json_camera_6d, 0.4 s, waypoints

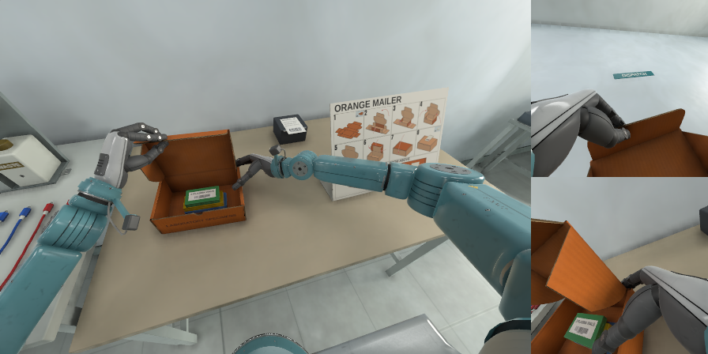R -100 -6 594, -88 48 5, -25 -54 80, 96, tips 15 -13 123, 21 106 124, 4 106 125. L -235 -84 430, 48 -42 77, 9 90 43, 0, tips 15 -39 124, 17 -51 126, 5 -52 124. Base. Head -14 47. Camera 513, 0 -68 -73
{"right": {"position": [-0.100, -0.006, 0.594], "rotation": [-0.414, -0.690, -0.594, -0.251, -0.541, 0.803], "gripper": 0.096, "thumb": [0.015, -0.013, 0.123], "index": [0.021, 0.106, 0.124], "middle": [0.004, 0.106, 0.125]}, "left": {"position": [-0.235, -0.084, 0.430], "rotation": [0.875, 0.132, -0.466, 0.094, 0.898, 0.430], "gripper": 0.000, "thumb": [0.015, -0.039, 0.124], "index": [0.017, -0.051, 0.126], "middle": [0.005, -0.052, 0.124]}, "base": [0.000, 0.000, 0.000], "head": [-0.248, 0.820]}

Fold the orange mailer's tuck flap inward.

{"right": {"position": [-0.100, -0.006, 0.594], "rotation": [-0.414, -0.690, -0.594, -0.251, -0.541, 0.803], "gripper": 0.096, "thumb": [0.015, -0.013, 0.123], "index": [0.021, 0.106, 0.124], "middle": [0.004, 0.107, 0.125]}, "left": {"position": [-0.235, -0.065, 0.452], "rotation": [0.893, 0.293, -0.343, 0.018, 0.737, 0.676], "gripper": 0.000, "thumb": [0.016, -0.056, 0.117], "index": [0.019, -0.036, 0.120], "middle": [0.005, -0.048, 0.123]}, "base": [0.000, 0.000, 0.000], "head": [-0.251, 0.819]}
